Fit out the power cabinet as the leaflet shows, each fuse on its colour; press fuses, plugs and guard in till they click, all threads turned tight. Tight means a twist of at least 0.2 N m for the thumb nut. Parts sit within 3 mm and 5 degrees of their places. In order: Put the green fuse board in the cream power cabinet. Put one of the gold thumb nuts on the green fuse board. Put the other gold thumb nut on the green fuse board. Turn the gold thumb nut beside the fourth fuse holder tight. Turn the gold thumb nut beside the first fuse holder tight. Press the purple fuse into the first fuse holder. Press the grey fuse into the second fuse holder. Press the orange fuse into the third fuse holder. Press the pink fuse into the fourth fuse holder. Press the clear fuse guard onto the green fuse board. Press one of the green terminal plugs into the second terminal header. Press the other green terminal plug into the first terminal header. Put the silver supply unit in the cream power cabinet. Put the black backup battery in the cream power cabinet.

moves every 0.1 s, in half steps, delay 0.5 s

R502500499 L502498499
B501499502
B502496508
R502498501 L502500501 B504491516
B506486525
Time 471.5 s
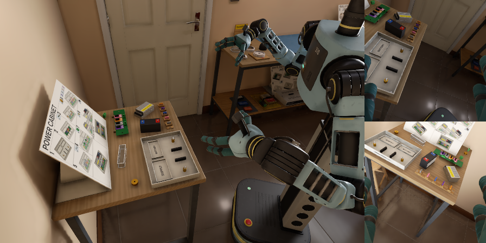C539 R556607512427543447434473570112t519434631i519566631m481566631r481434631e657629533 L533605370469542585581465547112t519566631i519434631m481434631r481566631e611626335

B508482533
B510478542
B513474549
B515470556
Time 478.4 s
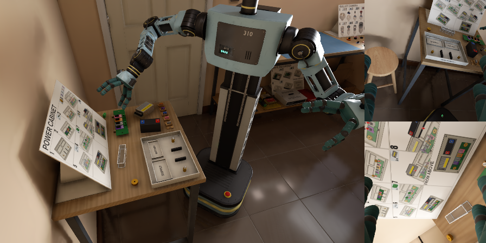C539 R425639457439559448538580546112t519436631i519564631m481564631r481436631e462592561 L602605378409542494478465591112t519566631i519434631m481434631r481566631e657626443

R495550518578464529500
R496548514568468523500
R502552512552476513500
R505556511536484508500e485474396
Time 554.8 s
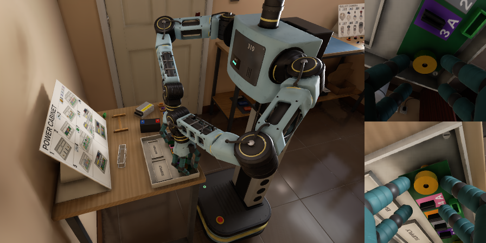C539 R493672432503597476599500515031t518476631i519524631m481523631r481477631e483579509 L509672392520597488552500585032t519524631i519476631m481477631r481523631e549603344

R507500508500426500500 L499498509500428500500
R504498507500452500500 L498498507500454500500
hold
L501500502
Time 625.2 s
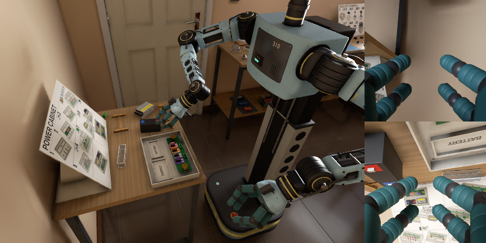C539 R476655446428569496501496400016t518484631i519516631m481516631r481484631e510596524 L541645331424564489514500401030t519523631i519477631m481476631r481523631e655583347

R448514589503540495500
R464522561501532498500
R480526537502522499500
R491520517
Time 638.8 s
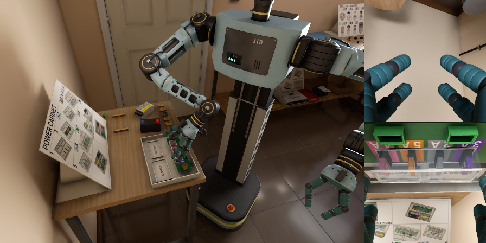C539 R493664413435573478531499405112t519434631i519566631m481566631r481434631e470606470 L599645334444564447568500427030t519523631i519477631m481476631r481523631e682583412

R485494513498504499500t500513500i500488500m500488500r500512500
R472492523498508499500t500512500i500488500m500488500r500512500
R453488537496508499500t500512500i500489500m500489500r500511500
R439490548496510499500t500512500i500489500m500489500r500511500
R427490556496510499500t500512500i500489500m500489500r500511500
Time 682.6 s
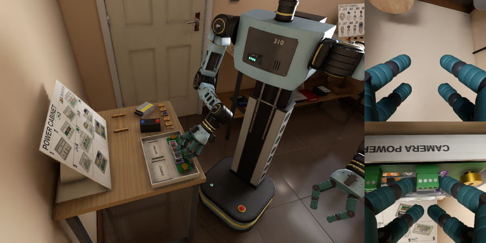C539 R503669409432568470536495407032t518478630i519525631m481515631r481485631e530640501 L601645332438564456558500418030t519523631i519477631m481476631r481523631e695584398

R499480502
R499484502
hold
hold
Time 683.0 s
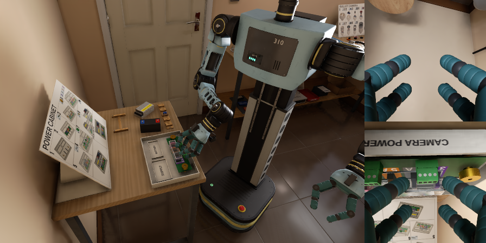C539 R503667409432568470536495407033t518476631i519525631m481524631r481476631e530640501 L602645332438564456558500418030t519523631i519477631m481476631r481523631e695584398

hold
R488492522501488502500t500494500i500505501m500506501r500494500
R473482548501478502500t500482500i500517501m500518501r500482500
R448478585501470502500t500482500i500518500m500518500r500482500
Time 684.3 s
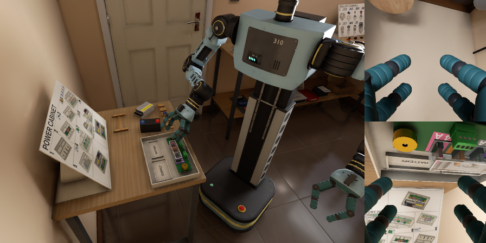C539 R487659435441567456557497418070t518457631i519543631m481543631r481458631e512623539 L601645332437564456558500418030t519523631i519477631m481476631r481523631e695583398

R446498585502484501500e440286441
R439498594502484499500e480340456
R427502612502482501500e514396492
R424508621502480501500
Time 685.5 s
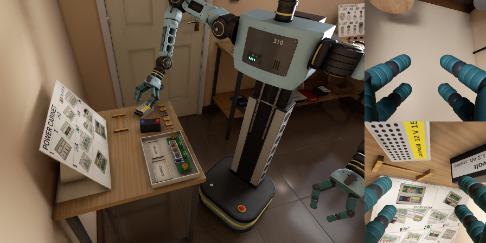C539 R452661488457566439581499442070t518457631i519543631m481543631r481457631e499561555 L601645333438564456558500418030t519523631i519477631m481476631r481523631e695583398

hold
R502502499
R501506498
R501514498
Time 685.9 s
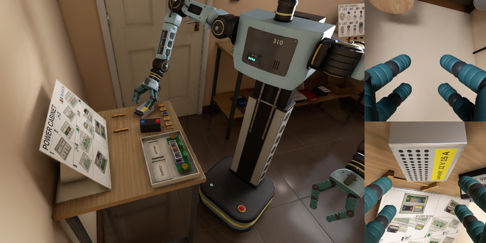C539 R451666490458567439583500444070t518457631i519543631m481543631r481457631e499564555 L601645332438564456558500418030t519523631i519477631m481476631r481523631e695583398

R500520500
R501524502
R502524501
R502518501
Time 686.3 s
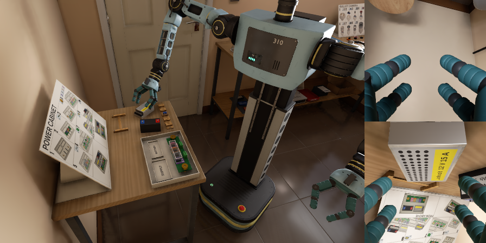C539 R451666490458567439583500444070t518457631i519543631m481543631r481457631e499564555 L601645333438564456558500418030t519523631i519477631m481476631r481523631e695583398

hold
hold
hold
Rt501505500i500494500m500494500r500505500
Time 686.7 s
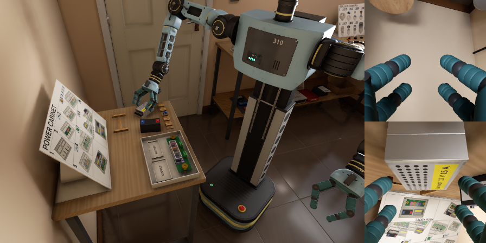C539 R451670490458567439583500444070t518457631i519543631m481543631r481457631e498568555 L601645333438564456558500418030t519523631i519477631m481476631r481523631e695583398

Rt501511500i500488500m500488500r500512500
Rt500511500i500488500m500488500
Rt500512500i500488500m500488500r500512500
Rt500506500i500501500m500488500r500512500
Rt500506498i500490498m500492498r500509498
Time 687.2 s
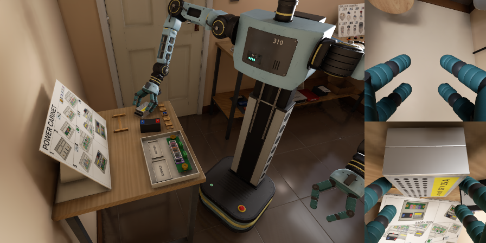C539 R451671490458567439583500444070t518457631i519543631m481543631r481457631e498569555 L601645333438564456558500418030t519523631i519477631m481476631r481523631e695583398

Rt500518494i500470491m500477491r500524491
Rt500529489i500453480m500465482r500536481
Rt500531488i500451477m500467481r500533481
R501498502t500534487i500448474m500478487r500522487
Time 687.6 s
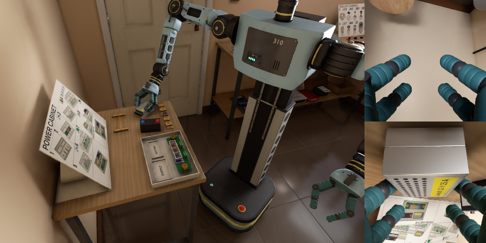C539 R451671490458567439583500444051t519467632i519534631m481529631r481470631e498569555 L601645333438564456558500418030t519523631i519477631m481476631r481523631e695583398

Rm500481489r500519489e510508512
hold
Rr500519488e513514517
hold
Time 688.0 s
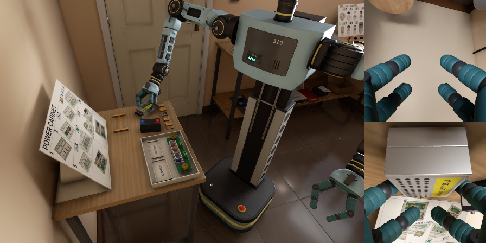C539 R451671490458567439583500444048t519470630i519534631m481506623r481495623e498569555 L601645333438564456558500418030t519523631i519477631m481476631r481523631e695583398

Re513512517
hold
Re515514516 Le501502502
Re515514514 Le501500502
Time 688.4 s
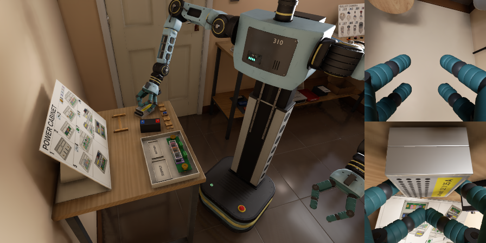C539 R451671490458567439583500444048t519470630i519534631m481505624r481495624e499571557 L601645333438564456558500418030t519523631i519477631m481476631r481523631e695583398

Re515514514
hold
hold
hold
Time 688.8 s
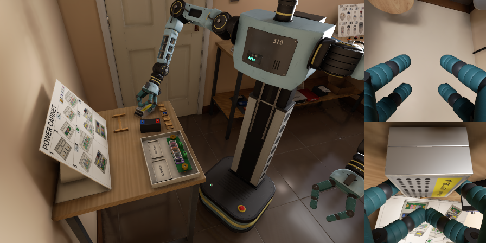C539 R451671490458567439583500444048t519470630i519534631m481505624r481495624e501572559 L601645333438564456558500418030t519523631i519477631m481476631r481523631e695583398

hold
Re537538526
Re543546533
Re542548529
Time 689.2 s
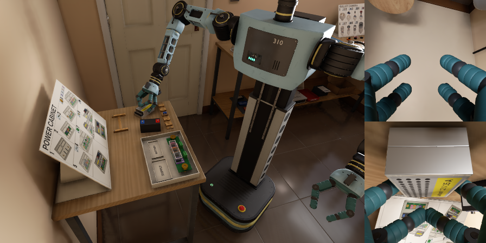C539 R451671490458567439583500444048t519470630i519534631m481505624r481495624e503574560 L601645333438564456558500418030t519523631i519477631m481476631r481523631e695584398

Re531538518
R503498497e519520509
Re518518511 Le499496498
R501494498
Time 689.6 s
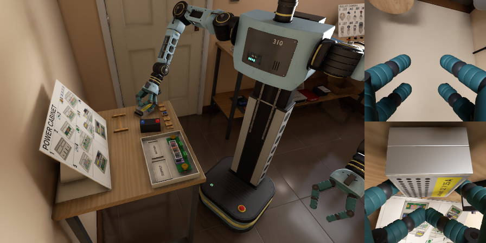C539 R450671491458567439582501443048t519470630i519534631m481505624r481495624e506576563 L601645332438564456558500418030t519523631i519477631m481476631r481523631e695584398

R501470498500498500500e505480503
R505444488501494502500 Le498496501
R512418459501480502500
R525412423500466500500e473440481 Le501506504
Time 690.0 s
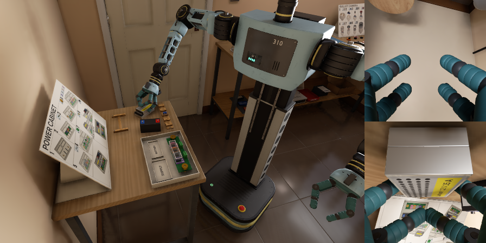C539 R451671490458567438583500444048t519470630i519534631m481505624r481495624e509581565 L601645332438564455558500418030t519523631i519477631m481476631r481523631e695585399

R536424385500458500500
R547446352499454498500
R558464319498454499500
R559480317498460499500
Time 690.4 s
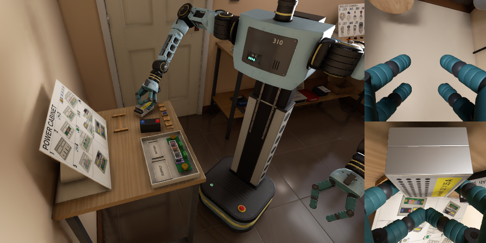C539 R451664488461567437585500447048t519470630i519534631m481505624r481495624e511577566 L601645333438564455558500418030t519523631i519477631m481476631r481523631e695583398

R552490336498468501500
R550494341498470501500e453598427
R548500343498470501500e459608414
R548506343498470501500e465608400
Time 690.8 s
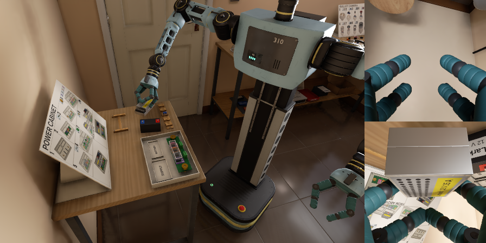C539 R458654466477567430595500470048t519470630i519534631m481505624r481495624e501571558 L601645333438564455558500418030t519523631i519477631m481476631r481523631e695583398

R546510342498470501500e471598383
R548512341499468502500e477584369
R547518346501464502500
R544524357501462502500
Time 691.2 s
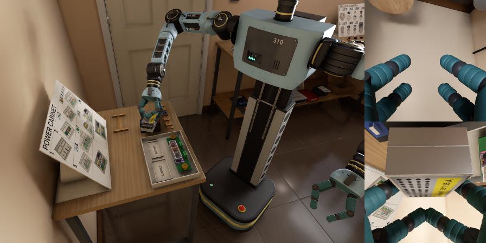C539 R467654438492567426599500489048t519470630i519534631m481505624r481495624e492586546 L601645333438564455558500418030t519523631i519477631m481476631r481523631e695584398

R537532380501462502500
R528536408499464502500
R517538445499476502500
R508534472
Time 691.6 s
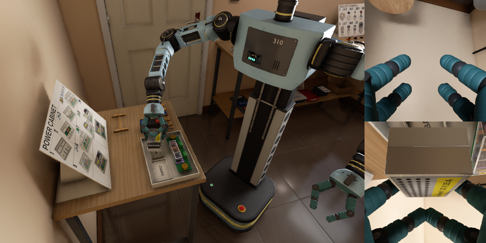C539 R476657411506567426600499508048t519470630i519534631m481505624r481495624e488602525 L601645332438564456558500418030t519523631i519477631m481476631r481523631e695584398

R502522493
hold
R499502502
hold
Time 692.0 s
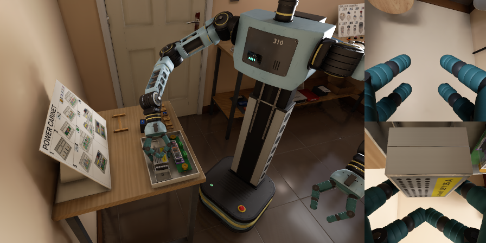C539 R482664393522567429596499529048t519470630i519534631m481505624r481495624e490610504 L601645332438564456558500418030t519523631i519477631m481476631r481523631e695584399

R499498502
hold
hold
hold
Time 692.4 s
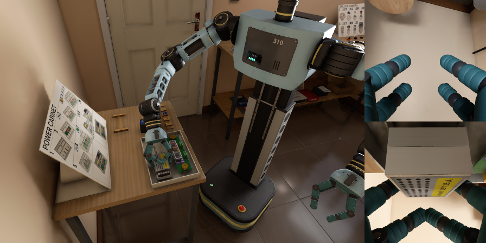C539 R482667392522567429595500530048t519470630i519534631m481505624r481495624e491611502 L601645332438564456558500418030t519523631i519477631m481476631r481523631e695584399

R499496504
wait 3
R501498502501498502500
R505498503501496510500
R509500503503494518500
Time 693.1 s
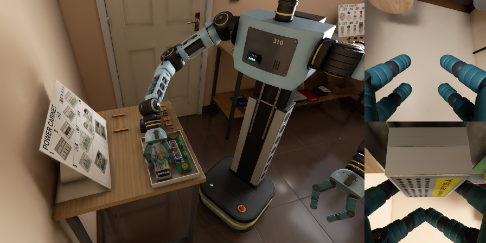C539 R482667392522567429595500530048t519470630i519534631m481505624r481495624e491611502 L601645332438564456558500418030t519523631i519477631m481476631r481523631e695584399

R509502503503496518500
R507504502503498511500
R505506503
R505504503
R501504504502500493500
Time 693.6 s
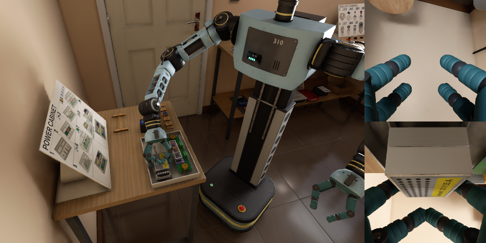C539 R482667392521568430595503531048t519470630i519534631m481505624r481495624e491611503 L601645332438564456558500418030t519523631i519477631m481476631r481523631e695584399

R496502501504500486500
R496502499505500484500
R497502497
R500502500498500494500
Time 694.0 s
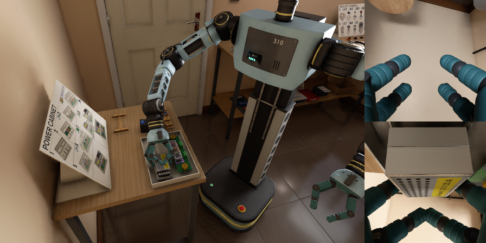C539 R483668392517571431594509532048t519470630i519534631m481505624r481495624e491610502 L601645332438564456558500418030t519523631i519477631m481476631r481523631e695584399

R499504502493500498500
R498504507491500499500
R498506507493500498500
R499506504495500497500
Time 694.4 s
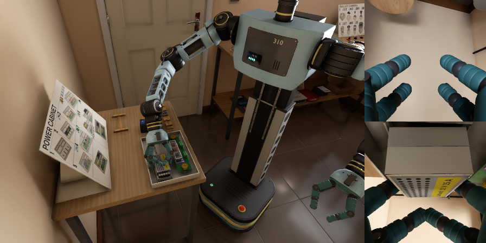C539 R483669392522571433595501532048t519470630i519534631m481505624r481495624e491611500 L601645332438564456558500418030t519523631i519477631m481476631r481523631e695584399

R501506504
Rt499533488i501449473m500480487r500520487
hold
hold
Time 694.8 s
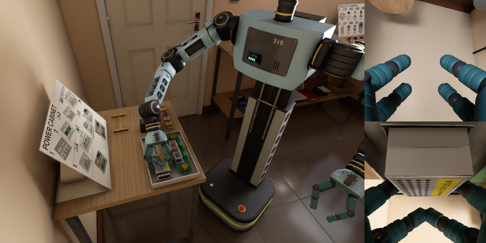C539 R482670392523568431595501532048t519470630i519534631m481505624r481495624e492612501 L601645332438564456558500418030t519523631i519477631m481476631r481523631e695584399

R501500502t500518496i501471491m500490494r500510494
Rt501500500i500500501m500501500r500500499
R501498502t501498500i500502500m500502500r500498500
R501496502t500496500i500504500m500504501r500496501
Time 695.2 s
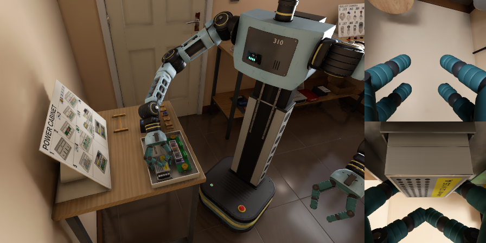C539 R482670392524567430595500532048t518470630i519534631m481505624r481495624e493613501 L601645332438564456558500418030t519523631i519477631m481476631r481523631e695584399

R501494502t500490500i500509500m500517504r500482504
R501494502t500488500i500510499m500525505r500475505
R501492502t500495501i500504500m500524505r500476505
R501488502t500502501i500498500m500517503r500483503
R501476502t500504500i500495500m500510501r500490501
R501460502
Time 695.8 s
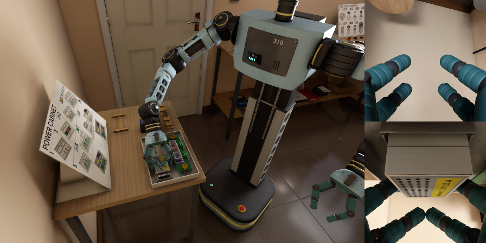C539 R482670392524567430595500532059t519464631i519539631m481512626r481488626e492613501 L601645332438564456558500418030t519523631i519477631m481476631r481523631e695584398

R501444502m500503500r500497500
R501438504
R501452502
R501474502
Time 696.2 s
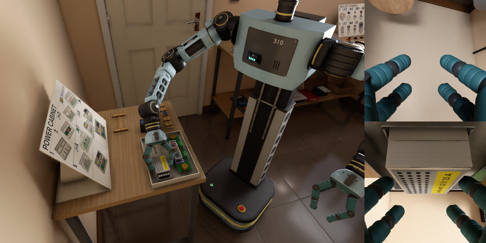C539 R482668392524567430595500532065t519460631i519542631m481536631r481464631e492612501 L601645332438564456558500418030t519523631i519477631m481476631r481523631e695584399

hold
hold
hold
hold
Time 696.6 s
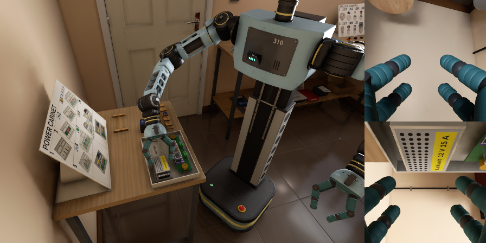C539 R482659392524567430595500532062t519461631i519540631m481538631r481462631e489608504 L601645332438564456558500418030t519523631i519477631m481476631r481523631e695584399

hold
hold
R501500502
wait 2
R502498501498500501500
R508496500494498500500
R516488497486496496500
R527480492475494493500e506512513
R533468490464494490500e511518522
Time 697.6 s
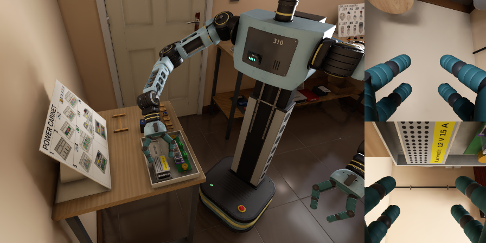C539 R482658392524567430595500532062t519461631i519540631m481538631r481462631e489608504 L601645332438564456558500418030t519523631i519477631m481476631r481523631e695584399

R533458490453498491500e515524529
R523448493445504492500e522532537
R508442500440514495500e526536544
R486442510441526497500e532540551
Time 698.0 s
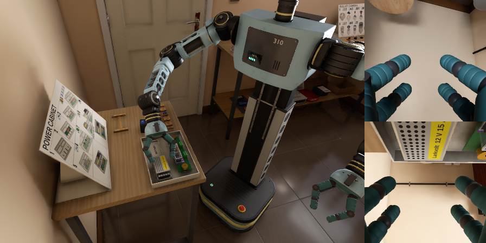C539 R485657391527562426594501534062t519461631i519540631m481538631r481462631e490609505 L601645332438564456558500418030t519523631i519477631m481476631r481523631e695584399

R460450527446540502500e537540560
R437468546457554505500e543538566
R418496567475564508500e546534570
R408528589499568509500e549528573
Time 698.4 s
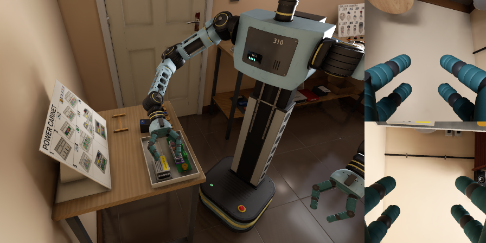C539 R489648389528536411594506532062t519461631i519540631m481538631r481462631e492614511 L601645332438564456558500418030t519523631i519477631m481476631r481523631e695584398

R398554606521570508500e549522571
R385566623539568505500e545514566
R377568638555562496500e538508555
R384562646565548487500e529502548
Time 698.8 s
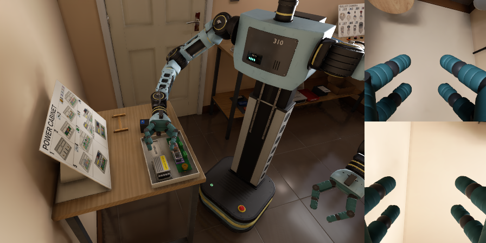C539 R480641394501511401599513503062t519461631i519540631m481538631r481462631e498619522 L601645332438564456558500418030t519523631i519477631m481476631r481523631e695584398

R409550647566530478500e522498539
R450536637562508471500e521496533
R492518619553486467500e518496530
R526500601541468464500e516494526
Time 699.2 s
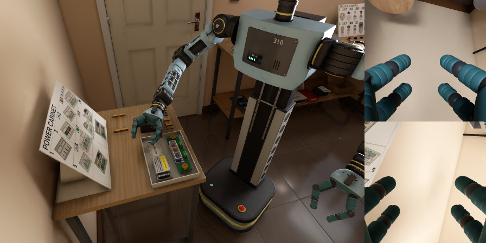C539 R459651414463528412592520467062t519461631i519539631m481538631r481462631e505621534 L602645332438564456558500418030t519523631i519477631m481476631r481523631e695583398

R550482581527456467500e511492524
R560468565517450472500e511490522
R560458553506448477500e508492519
R556454541499452484500e505492515
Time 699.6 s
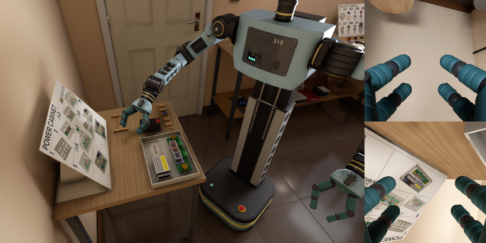C539 R448659438461562432592520466062t519461631i519539631m481538631r481462631e509620541 L601645332438564456558500418030t519523631i519477631m481476631r481523631e695583398

R547458532494460487500e503494511
R534468523495470491500e502494508
R521480514496482495500
hold
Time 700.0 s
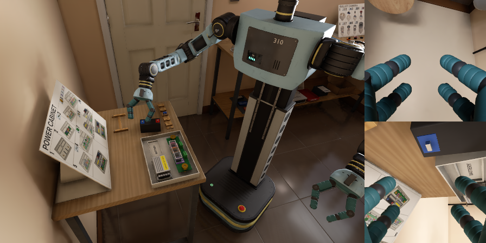C539 R457655450491575435600506493062t519461631i519539631m481538631r481461631e511618545 L601645332438564456558500418030t519523631i519477631m481476631r481523631e695583398

R503496503
hold
hold
hold
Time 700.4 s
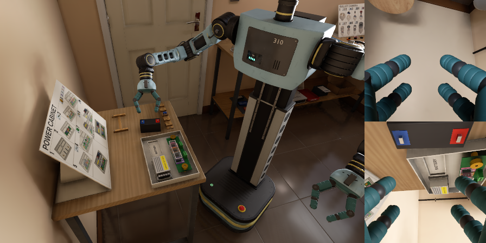C539 R464649455508573433599501513062t519461631i519539631m481538631r481461631e512618547 L601645332438564456558500418030t519523631i519477631m481476631r481523631e695583398

R501516502t500491500i500509500m500510500r500490500
R502534501500498500500t500479500i500521500m500522500r500479500
R502552501t500476500i500524500m500524500r500476500
R502556499t500484500i500517500
R501548502
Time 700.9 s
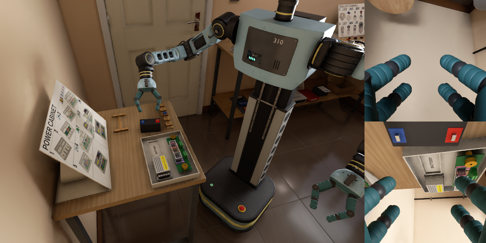C539 R464649455510573433599500514062t519461631i519539631m481538631r481461631e512617547 L601645332438564456558500418030t519523631i519477631m481476631r481523631e695583398

R502536501
R501520502
hold
hold
